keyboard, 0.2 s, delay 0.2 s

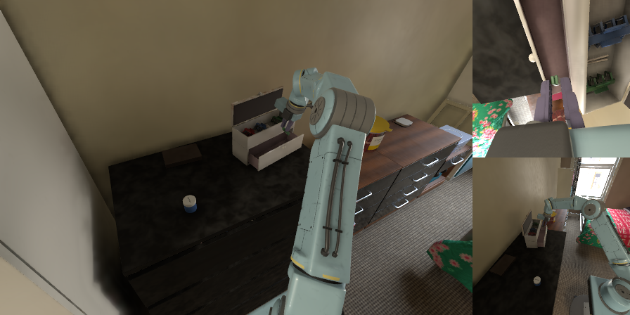R 194 468 761, -15 97 18, -60 -24 76, 13. Camera 617, 0 63 78, 100 0 0

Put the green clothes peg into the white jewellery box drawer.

> a3 f24 w5 x13
